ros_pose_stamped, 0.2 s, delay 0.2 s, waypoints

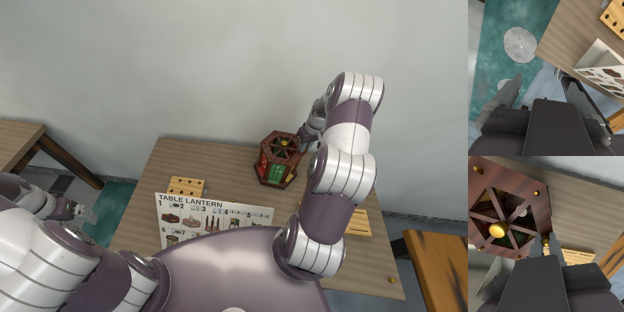R 449 -414 236, 1 0 -100, 6 -100 0, 16. L 280 419 311, -1 -1 -100, 0 -100 1, 94. Base. Camera 12 -15 923, 55 -12 -83, -21 -98 0
right_pose: {position: {x: 0.4490, y: -0.4138, z: 0.2360}, orientation: {x: 1.000, y: 0.031, z: 0.006, w: 0.002}}
right_gripper: {position: 0.0161}
left_pose: {position: {x: 0.2796, y: 0.4193, z: 0.3112}, orientation: {x: 1.000, y: 0.000, z: -0.004, w: 0.003}}
left_gripper: {position: 0.0940}
base: {forward: 0.0000, left: 0.0000, turn_left: 0.000}

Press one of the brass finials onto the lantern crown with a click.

right_pose: {position: {x: 0.4490, y: -0.4135, z: 0.2318}, orientation: {x: 1.000, y: 0.025, z: 0.011, w: 0.002}}
right_gripper: {position: 0.0000}
left_pose: {position: {x: 0.2797, y: 0.4196, z: 0.3111}, orientation: {x: 1.000, y: 0.000, z: 0.000, w: 0.001}}
base: {forward: 0.0002, left: 0.0001, turn_left: 0.000}
